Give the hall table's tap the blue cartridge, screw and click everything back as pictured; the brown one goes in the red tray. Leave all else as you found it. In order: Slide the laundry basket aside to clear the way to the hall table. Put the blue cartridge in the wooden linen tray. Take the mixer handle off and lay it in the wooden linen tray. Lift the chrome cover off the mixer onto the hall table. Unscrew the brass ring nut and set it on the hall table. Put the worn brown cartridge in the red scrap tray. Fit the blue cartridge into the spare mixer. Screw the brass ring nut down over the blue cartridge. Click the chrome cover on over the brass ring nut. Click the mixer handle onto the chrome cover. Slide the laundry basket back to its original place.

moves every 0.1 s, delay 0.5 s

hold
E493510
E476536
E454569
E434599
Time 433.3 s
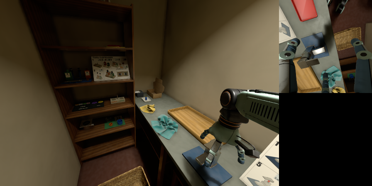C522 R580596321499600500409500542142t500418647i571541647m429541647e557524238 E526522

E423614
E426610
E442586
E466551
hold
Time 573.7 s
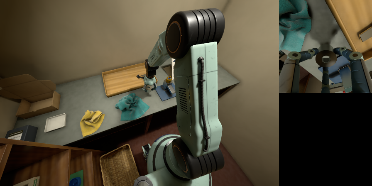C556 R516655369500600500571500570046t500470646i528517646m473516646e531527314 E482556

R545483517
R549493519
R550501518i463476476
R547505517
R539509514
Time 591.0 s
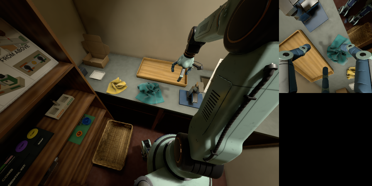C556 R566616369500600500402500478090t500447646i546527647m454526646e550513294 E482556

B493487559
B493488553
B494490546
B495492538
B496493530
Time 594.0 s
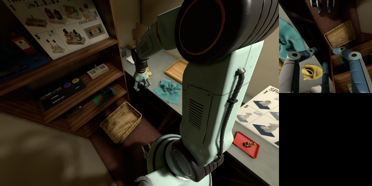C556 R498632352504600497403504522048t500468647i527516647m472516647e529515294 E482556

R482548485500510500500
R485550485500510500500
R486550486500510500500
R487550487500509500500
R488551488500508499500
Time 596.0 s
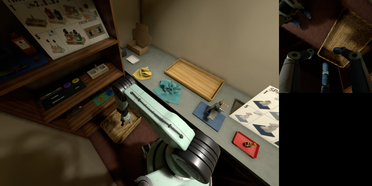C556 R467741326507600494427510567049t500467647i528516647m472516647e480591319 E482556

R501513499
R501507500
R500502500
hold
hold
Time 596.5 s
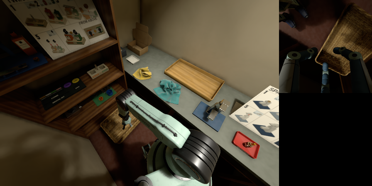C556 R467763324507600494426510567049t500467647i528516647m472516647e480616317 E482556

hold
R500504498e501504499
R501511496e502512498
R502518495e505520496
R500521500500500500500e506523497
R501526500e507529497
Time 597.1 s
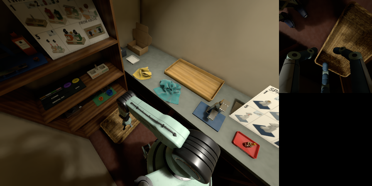C556 R467766324507600494426509567049t500467647i528516647m472516647e481619317 E482556

R498525503e505527497
R499525503e504526497
R500520502e503521499
R499519502e503520499
R500520501e502521499
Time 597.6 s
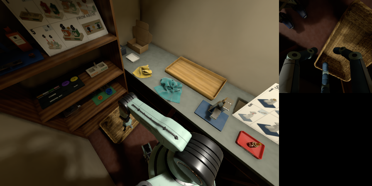C556 R468767322507600493426510567049t500467647i528516647m472516647e483619315 E482556

R500520502e502521499
R499520501e502521499
R499519501e501519499
R500520501e501520500
R500521501e501521500
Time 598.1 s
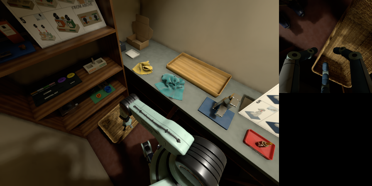C556 R467767322507600493426509567049t500467647i528516647m472516647e485620313 E482556

R500519501e500519501
R500514501e499513502
R500507500
R499502500
hold
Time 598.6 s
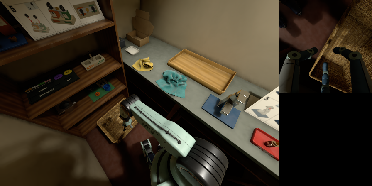C556 R468767322507600493426509567049t500467647i528516647m472516647e486621312 E482556

hold
hold
R500512501
R501523501
R501532501
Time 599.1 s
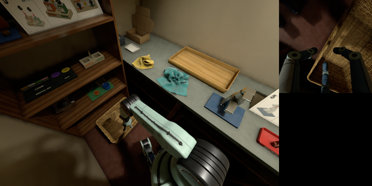C556 R468765322507600494426509567049t500467647i528516647m472516647e487620311 E482556

R500535501
R502537500501500500500
R502534499t500506500i494496500m506497500
R502528499t500506499i494496498m506497498
R502522499t500519493i476486488m524486489
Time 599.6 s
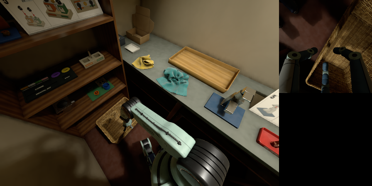C556 R468772322507600493426510567049t500467647i528516647m472516647e488626310 E482556

R501515499t500505500i495497500m504497500
R501511498i505502503m499499503
R502507497t500498503m496500504
Rt500510496i487490493m513490493
Rt500525486i466479476m531480477
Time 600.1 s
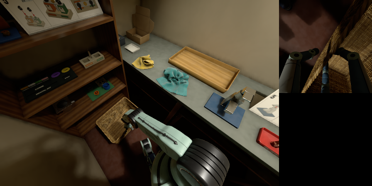C556 R468789322507600494427510567037t500473646i522513646m477514646e494648302 E482556

Rt500526483i463478470m534478471
Rt500524482i470479469m528479470
Rt500527478i469478464m530478465
Rt500529477i467477462m531477463
Rt500530476m532477463
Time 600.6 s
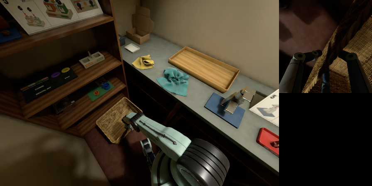C556 R468793322507600494426509567017t500485643i514510644m488511644e497655298 E482556

Rt500530477i467477462
hold
hold
B496498500
Rt500531476i467477461 B488494500
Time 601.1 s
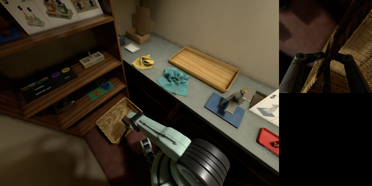C556 R468793322506600495426508567003t500489641i505507640m496507640e497655298 E482556

B479490500
Ri466476460m532476462 B470486500
Rt500531475m532475461 B463482500
Ri466475459 B457478500
B451475500
B446473500
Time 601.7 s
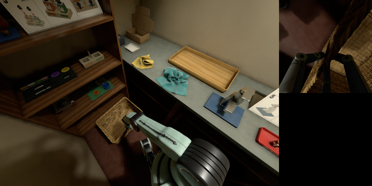C556 R468793322506600495426508567004t500489641i505508641m496508640e497654298 E482556

B441472500
R504500496 B440471500
Rm533475461 B439470499
B439470499
B439470500
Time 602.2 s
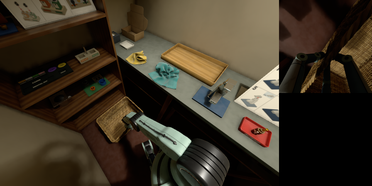C556 R468793322506600495426507567003t500490642i504508641m495508640e497654298 E482556

Rm533475460 B443471500
B446473500
Ri466474457 B451476500
B456478500
Rt500531475 B462481500
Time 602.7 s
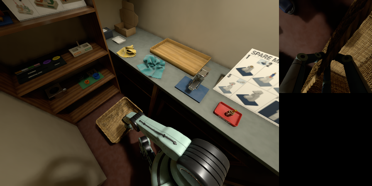C556 R468793322506600495426507567004t500490642i505509641m496509641e497655298 E482556

B469485500
B477489500
B486493500
hold
hold
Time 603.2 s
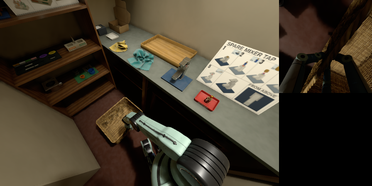C556 R468793322506600495426507567004t500490642i505509642m496509641e497655299 E482556

hold
Rm533475460
hold
hold
R500500500500500500500t500527479i468477464m530478466
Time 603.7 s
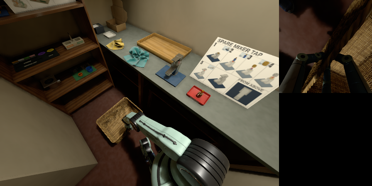C556 R468793322506600495426507567004t500490642i505509642m496509641e497655299 E482556

Rt500510493i485488487m513488488
Rt500486503i512503502m487504503
Rt500478505i523510505m477510506
Rt500476505i522509505m478509506
Rt500487502i517506503m484506503
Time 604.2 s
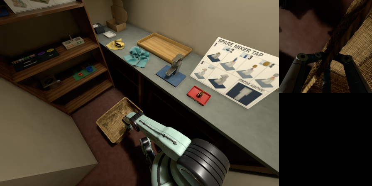C556 R468793322506600495426508567004t500490642i505509642m496509641e497654299 E482556

Rt500497500i507502501m493502501
hold
hold
Rt500501500
hold
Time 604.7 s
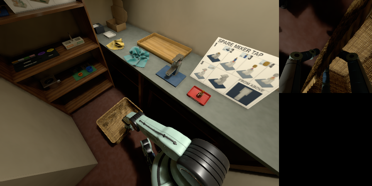C556 R468793322506600495426508567040t500470647i522515646m478515646e497654299 E482556

hold
R499487501t500488500i510506500m489506500
R498473502t500485500i513507500m487507500
R497460503
R498453502
R498449502
R498448502
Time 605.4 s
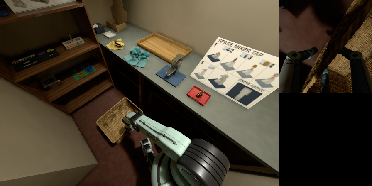C556 R468793322506600495426508567051t500467647i529517647m471517647e497654299 E482556

R498448502
R497448502500500500500
R497448502500500501500
R498448502500500501500
R499449502501500500500
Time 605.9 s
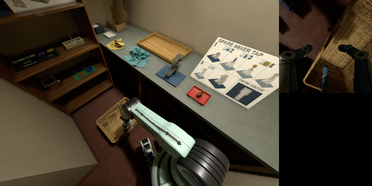C556 R467769323506600495426507567079t500452647i542524647m459524647e488627310 E482556

R498448502501500500500
R498448502500500501500
R499449502500500501500
R499451502501500501500
R498454501
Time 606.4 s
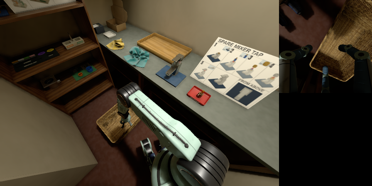C556 R466740324504600497426505567080t500452647i542524647m459524647e486597314 E482556

R499462501500500500500
R499471501501500501500
R499481500
R499487500
R500494500500500500500
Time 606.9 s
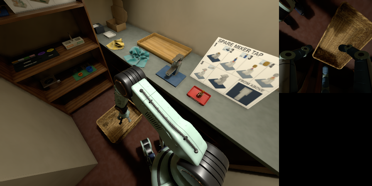C556 R465712325501600499426502567080t500452647i542524647m459524647e489570312 E482556

hold
hold
hold
hold
hold
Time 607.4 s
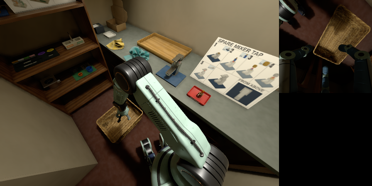C556 R465700325500600500426500568080t500452647i542524647m459524647e493557308 E482556

R500501501
hold
hold
hold
hold
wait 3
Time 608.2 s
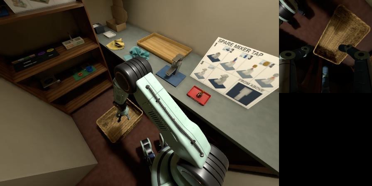C556 R465700325500600500426500568080t500452647i542524647m459524647e493557308 E482556

hold
hold
hold
hold
hold
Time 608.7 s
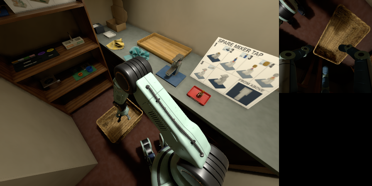C556 R465700326500600500426500568080t500452647i542524647m459524647e493557308 E482556

hold
hold
hold
hold
hold
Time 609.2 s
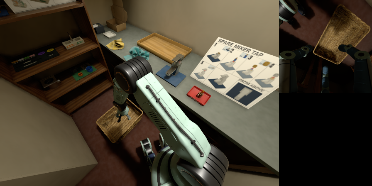C556 R465700326500600500426500568080t500452647i542524647m459524647e493557308 E482556

done
